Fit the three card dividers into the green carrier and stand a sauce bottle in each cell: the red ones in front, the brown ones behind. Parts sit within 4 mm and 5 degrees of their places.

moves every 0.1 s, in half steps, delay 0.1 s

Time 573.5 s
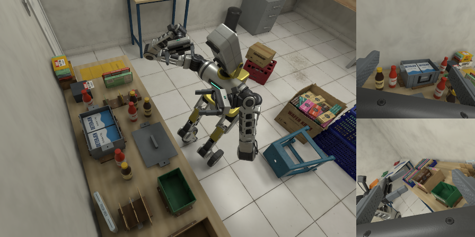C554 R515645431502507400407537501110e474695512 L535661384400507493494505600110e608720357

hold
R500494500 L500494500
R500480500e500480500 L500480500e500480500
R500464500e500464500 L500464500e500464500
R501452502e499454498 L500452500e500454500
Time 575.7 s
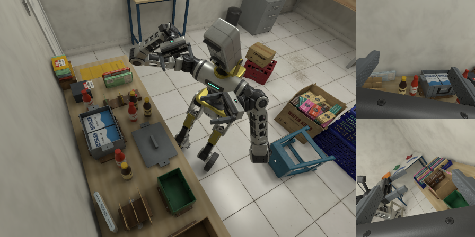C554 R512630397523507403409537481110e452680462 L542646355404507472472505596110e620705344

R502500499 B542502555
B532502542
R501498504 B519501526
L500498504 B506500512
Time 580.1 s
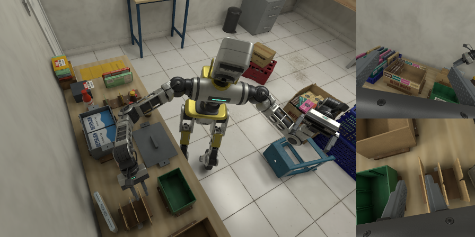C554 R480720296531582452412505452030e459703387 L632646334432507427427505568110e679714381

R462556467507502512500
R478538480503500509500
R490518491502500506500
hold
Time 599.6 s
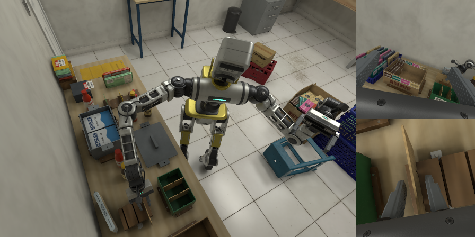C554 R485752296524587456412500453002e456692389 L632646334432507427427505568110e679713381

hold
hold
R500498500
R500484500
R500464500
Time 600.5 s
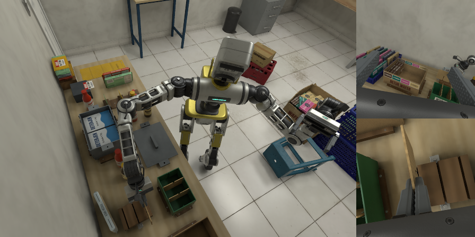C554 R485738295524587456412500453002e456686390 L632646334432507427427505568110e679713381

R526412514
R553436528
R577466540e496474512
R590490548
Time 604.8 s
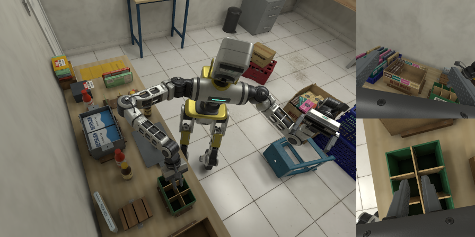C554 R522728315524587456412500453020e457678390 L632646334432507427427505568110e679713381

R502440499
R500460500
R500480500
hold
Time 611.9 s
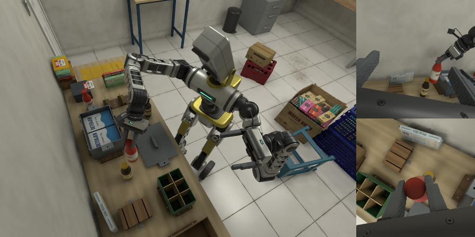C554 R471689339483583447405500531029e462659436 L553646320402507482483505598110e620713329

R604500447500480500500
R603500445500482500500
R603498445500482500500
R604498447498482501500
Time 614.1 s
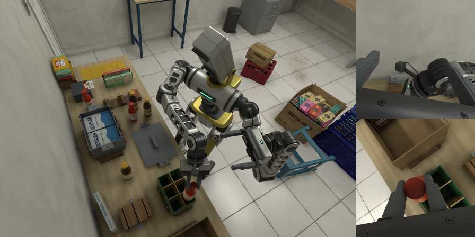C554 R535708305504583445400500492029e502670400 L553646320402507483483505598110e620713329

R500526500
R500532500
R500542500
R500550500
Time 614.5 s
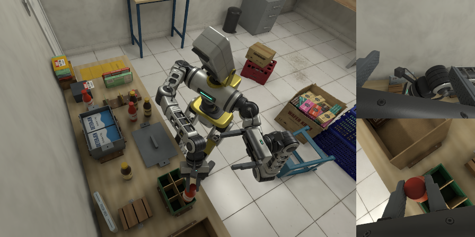C554 R535716305505583445400500492029e501673400 L553646320402507483483505598110e620713329

R501562502500498500500
R501568502
R501564502
R500550500
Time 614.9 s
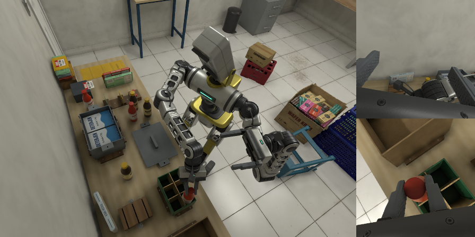C554 R535728305505583445400500491029e499680399 L553646320402507483483505598110e620713329

R500534500
R501518502
R501508502
hold
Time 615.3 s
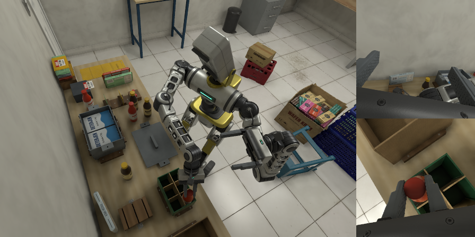C554 R535734305505583445400500491029e498682399 L553646320402507482483505598110e620713329

hold
R500502500500500500510
R500502500500500500508
hold
hold
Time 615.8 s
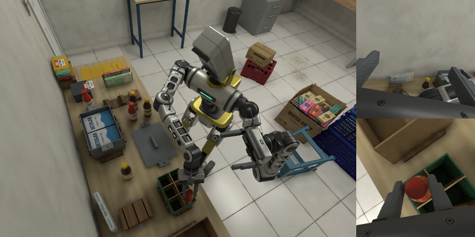C554 R535734305505583445400500491037e498682399 L553646320402507482483505598110e620713329

R500496500
R500480500
R498460501
R494434507500502500500
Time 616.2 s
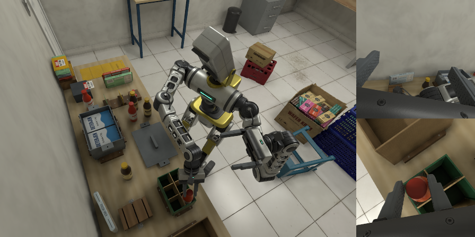C554 R535730305505583445400500491037e498680399 L554646320402507483483505598110e620713329

R484418514500504500528
R456438537500510500500e452448531
R429472562502518499500
R412494575502524499500
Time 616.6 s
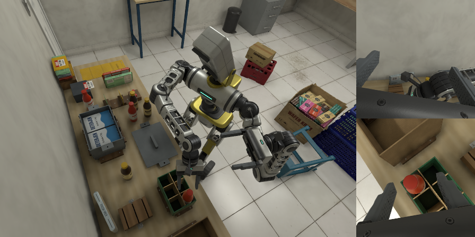C554 R527717313501583444400500498065e489670405 L554646320402507483483505598110e620713329

R411500577500524500500
R414502579502522499500
R414502579502522499500
R411504577502524499500
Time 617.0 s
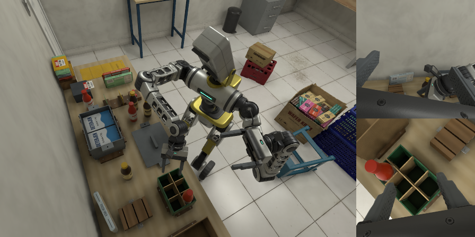C554 R506717331491583445402500517065e472665419 L553646320402507483483505598110e620713329

R411504577502524499500
R412502579502522499500e447488577
R414502579502522499500e454488579
R414502579502522499500
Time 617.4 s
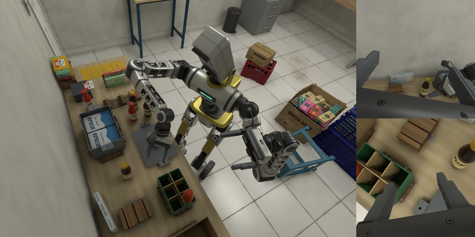C554 R490717346483583447405501532065e461663436 L553646320402507483483505598110e620713329

R413502577502522499500
R413500577502524499500
R413500577500524500500
R414500579501522502500e479506587
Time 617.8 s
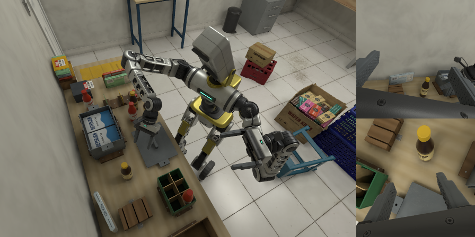C554 R469717365474584452413501549065e453665454 L554646320402507483483505598110e620713329

R414500579503522501500
R414500579502522499500
R414502579502522499500
R416502578502522499500
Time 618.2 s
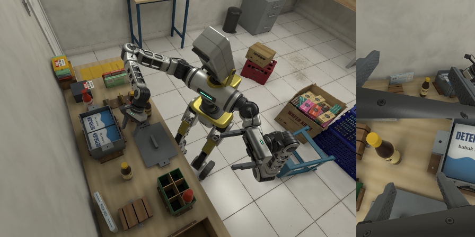C554 R453717379468584456420501561065e450669473 L553646320402507483483505598110e620713329

R415500576502524499500e502520576
R413500577500524500500e507520576
R414500579500522500500e509526571
R414500579503522501500e511526564
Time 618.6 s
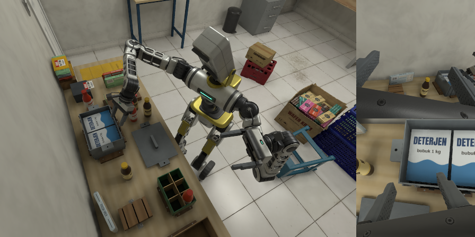C554 R434717396461584462432501573065e451674489 L554646320402507483483505598110e620713329

R416500578503522501500e512528557
R416500578500524500500e514526550
R414500579500524500500e515522546
R414500579500522500500
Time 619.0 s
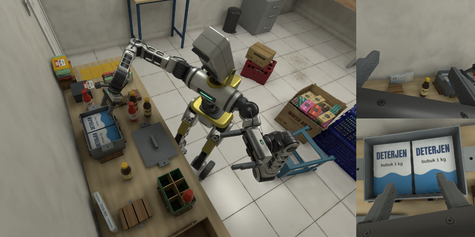C554 R414717415455584471447501585065e454680500 L553646320402507483483505598110e620713329

R416500578502522499500
R416500580502524499500
R416500580501524502500
R416500578501522502500
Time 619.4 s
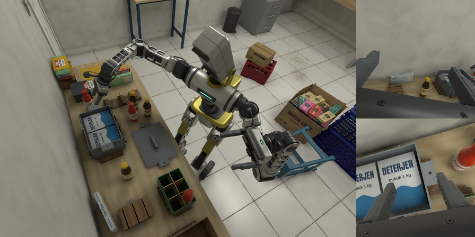C554 R398718430452585478460501592065e456683506 L554646320402507483483505598110e620713329

R416500578500522500500
R419500575502522499500
R427500569503520501500
R445498552501514502500
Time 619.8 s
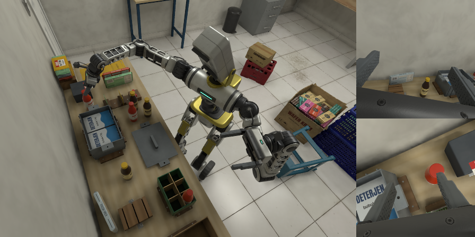C554 R379718448449585487476500597065e457684506 L553646320402507483483505598110e620713329

R464498535500510500500
R480498516
R493500505
hold
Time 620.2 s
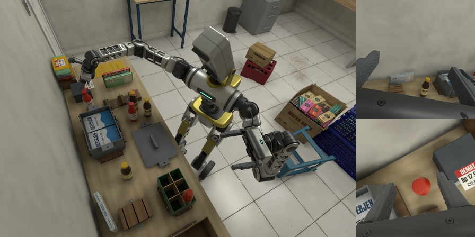C554 R376717451449585489479500598065e456684505 L553646320402507483483505598110e620713329

hold
R500514500
R497530499
R497550499
R497560499
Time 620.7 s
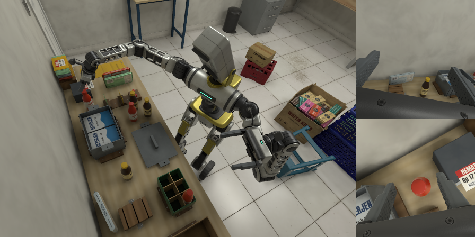C554 R375722451449585489479500598065e456685506 L554646320402507483483505598110e620713329

R498558501
R500548500
R502534499
R500520500
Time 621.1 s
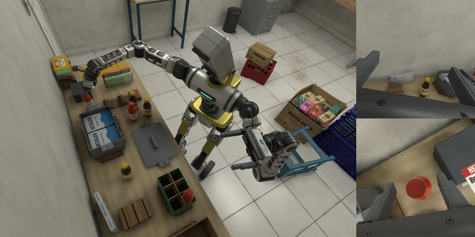C554 R375733451449585489479500598065e456687506 L553646320402507483483505598110e620713329

R500510500
hold
hold
R500498500500500500460
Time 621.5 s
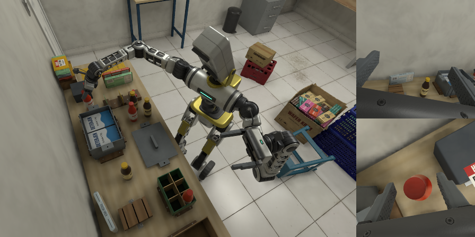C554 R375735451449585489479500598065e456687506 L553646320402507482483505598110e620713329

R500498500500500500460
R500498500500500500460
R500500500500500500467
hold
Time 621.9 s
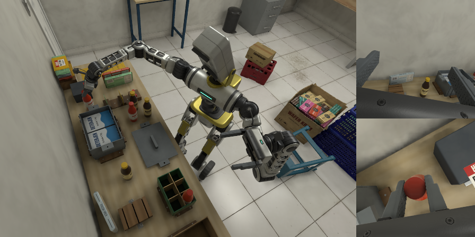C554 R375735451449585489479500598029e456687506 L553646320402507482483505598110e620713329

hold
R500496500
R500482500
R500460500e502488499
R499430498e500482496
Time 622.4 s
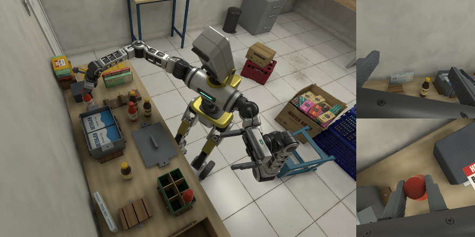C554 R375731451449585489479500598029e456686506 L553646320402507483483505598110e620713329

R499408498e497480492
R500394500e496480489
R502390499e494472483
R512394487499498503500
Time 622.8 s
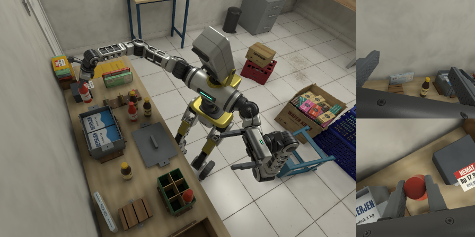C554 R375711451449585489479500598029e456681504 L553646320402507483483505598110e620713329

R524404472499496503500
R545438447501486502500
R564474425500478500500
R574496417500476500500
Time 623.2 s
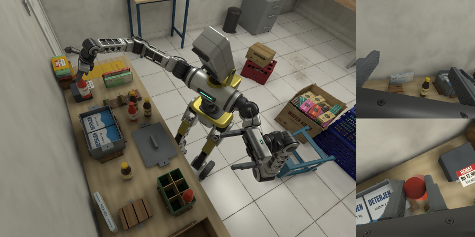C554 R384697440450585484470500595029e455677501 L553646320402507482483505598110e620713329

R576500417500476500500
R576500417500476500500
R576498417500476500500e496482482
R579498418500476500500e496478478
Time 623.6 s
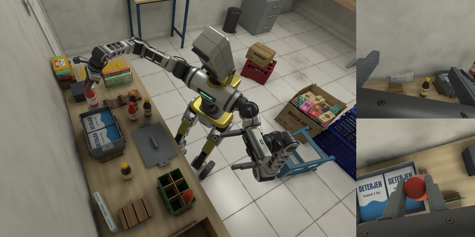C554 R402697420454585475452500588029e454675498 L553646320402507482483505598110e620713329

R579498420500476500500e495480474
R580498422499476498500e493482469
R580498422499476498500e493478464
R582498421500476500500e494478460
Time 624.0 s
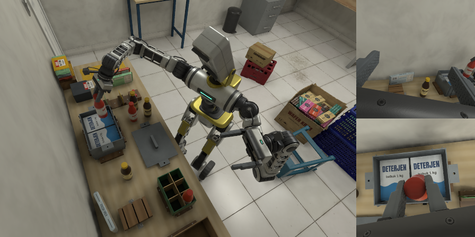C554 R417697405459585468439500579029e453671491 L553646320402507482483505598110e620713329

R582498423500476500500e495478457
R582498423498476501500e497474452
R583498425498478501500
R584498427500478500500
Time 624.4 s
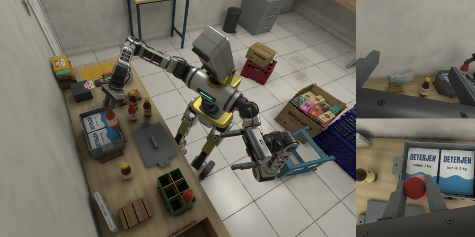C554 R435697389464585461426500567029e452666481 L553646320402507482483505598110e620713329

R586498426500476500500
R586498426500476500500
R586498428500476500500e510474435
R585498430500476500500
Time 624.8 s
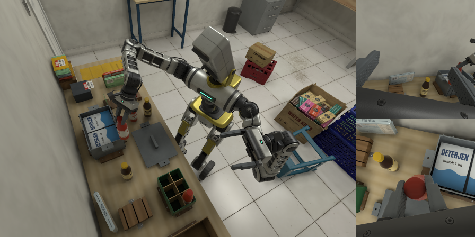C554 R453697373472585456415500553029e453661467 L553646320402507482483505598110e620713329

R587496430498476501500
R587498430500476500500
R587498430500476500500
R588498432500478500500
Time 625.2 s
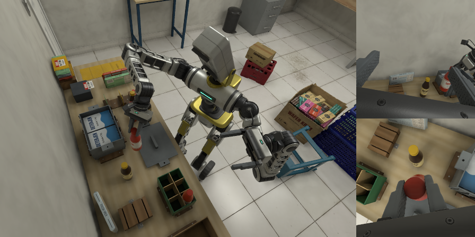C554 R472697358480585452407500538029e457658451 L553646320402507482483505598110e620713329

R590498433498478501500e533486428
R591498435498476501500e538486431
R591496435500476500500
R592498436500476500500
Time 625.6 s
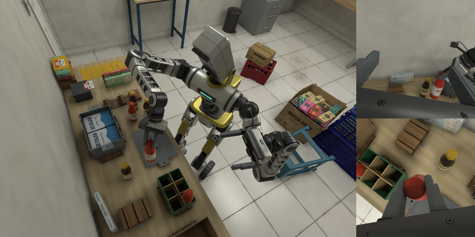C554 R491697343489585449402500521029e464656436 L553646320402507482483505598110e620713329

R592498436498476501500
R592498436497478499500
R592498438499478498500
R593498440500476500500
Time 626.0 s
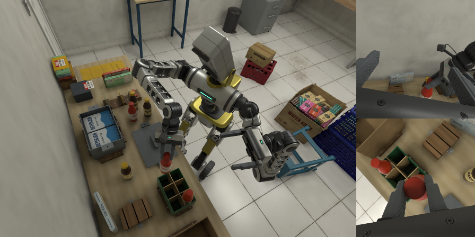C554 R511697330498585448400500504029e476657421 L553646320402507482483505598110e620713329

R589502442498478501500
R576520451498482501500
R555542465500486500500
R528546483
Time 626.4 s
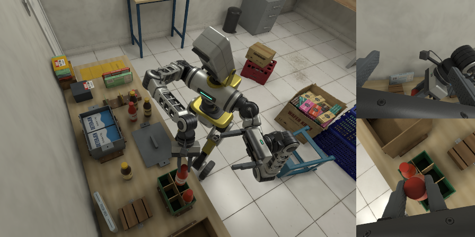C554 R527702319505585448400500490029e487662410 L554646320402507482483505598110e620713329

R507538495
R499520503
hold
hold
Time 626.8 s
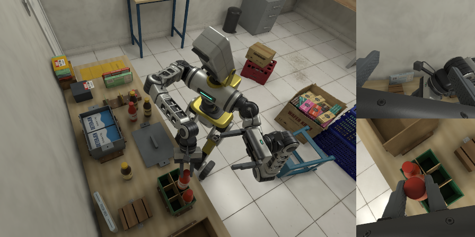C554 R528707319505585448401500490029e487664409 L553646320402507482483505598110e620713329

R500498500
R500500500
R500506500
R499514503
R499524503
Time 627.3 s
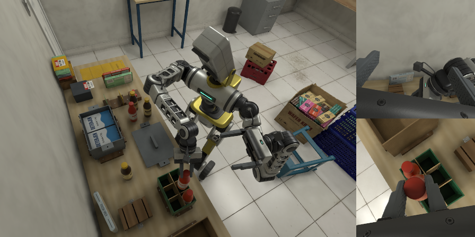C554 R528709319505585448401500490029e487665409 L554646320402507482483505598110e620713329

R500532500
R500542500
R501550502
R501562502
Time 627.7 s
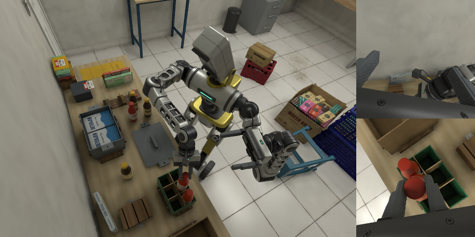C554 R528718319505585448401500490029e485668408 L553646320402507483483505598110e620713329

R498568501e496524495
R501564502e498522494
R501550502e500520494
R501534502e499516496
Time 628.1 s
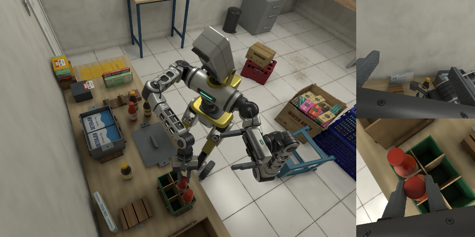C554 R528732319505585448401500490029e485674407 L554646320402507482483505598110e620713329

R500518500e499510498
R500508500e500504500
hold
hold
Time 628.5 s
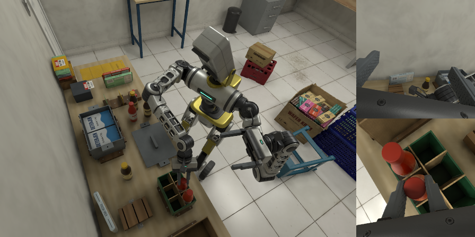C554 R528734319505585448401500490029e485675406 L553646320402507483483505598110e620713329

hold
R500502500500500500510
R500502500500500500508
hold
hold
